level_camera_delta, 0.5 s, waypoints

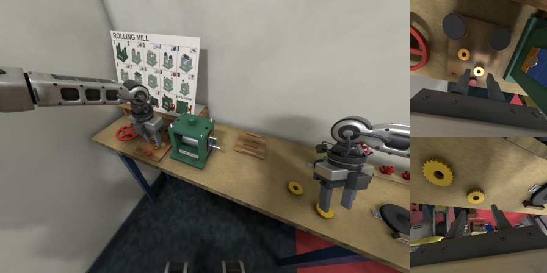R 355 393 138, 6 87 -50, 99 0 12, 55. L -206 397 381, 0 100 0, 92 0 -40, 37. Base. Camera 1291, 0 70 72, 100 0 0

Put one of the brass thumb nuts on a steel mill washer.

R500500500 L501527500500500500477 B500500500
